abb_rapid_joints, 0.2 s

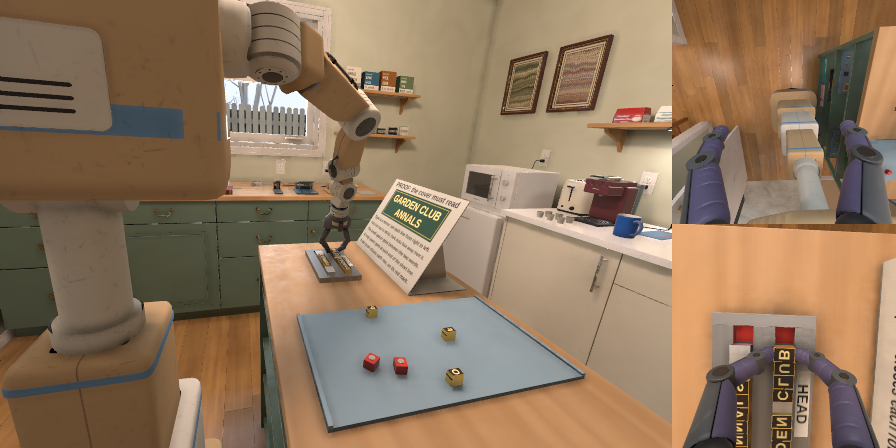R joints 71 52 -124 58 -24 7 -161, 440 -530 33, 29 -1 -96, -1 -100 1, 18, tips 0 -17 145, 0 17 146. L joints 123 2 -105 79 -84 34 -105, 400 89 401, 0 0 -100, 0 -100 0, 126, tips 0 75 146, 0 -74 147. Torso joints 693. Base. Camera -535 -234 416, 92 -28 -27, -28 -96 6
T_ROB_R: MoveAbsJ [71.0,51.9,-124.1,58.3,-24.4,6.8,-160.9], vmax, fine, tool0;
T_ROB_R: g_MoveTo 18.3;
T_ROB_R: Set_thumb [0.0,-17.4,145.3];
T_ROB_R: Set_index [0.0,17.4,146.0];
T_ROB_L: MoveAbsJ [122.7,1.6,-104.6,78.5,-83.9,34.5,-105.5], vmax, fine, tool0;
T_ROB_L: g_MoveTo 126.1;
T_ROB_L: Set_thumb [0.0,74.6,146.0];
T_ROB_L: Set_index [0.0,-74.1,146.5];
Set_torso [692.6];
Set_base [0.0,0.0,0.0];

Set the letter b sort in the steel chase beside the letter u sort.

T_ROB_R: MoveAbsJ [70.8,51.7,-124.1,58.0,-24.3,6.9,-160.9], vmax, fine, tool0;
T_ROB_R: g_MoveTo 4.4;
T_ROB_R: Set_thumb [0.0,-16.4,145.3];
T_ROB_R: Set_index [0.0,16.4,146.0];
T_ROB_L: MoveAbsJ [122.7,1.6,-104.7,78.4,-83.9,34.5,-105.5], vmax, fine, tool0;
